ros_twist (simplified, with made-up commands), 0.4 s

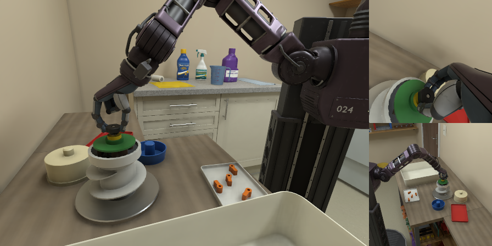R 315 -585 981, -1 0 -100, 13 -99 0, 26, tips 14 19 104, 20 57 105, 6 57 105, -8 33 49, -18 33 44. Base. Camera 680 -360 1139, -93 -16 -34, -18 98 4

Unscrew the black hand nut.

twist: {linear: {x: -0.002, y: 0.001, z: 0.001}, angular: {x: 0.01, y: 0.00, z: 1.44}}
gripper: {position: 0.011}
thumb: {thumb_x: -0.003, thumb_y: 0.002, thumb_z: 0.000}
index: {index_x: 0.000, index_y: 0.000, index_z: 0.000}
middle: {middle_x: 0.000, middle_y: 0.000, middle_z: 0.000}
ring: {ring_x: 0.000, ring_y: 0.002, ring_z: -0.002}
little: {little_x: 0.000, little_y: 0.000, little_z: 0.000}
cmd_vel: {linear: {x: 0.000, y: 0.000}, angular: {z: 0.000}}
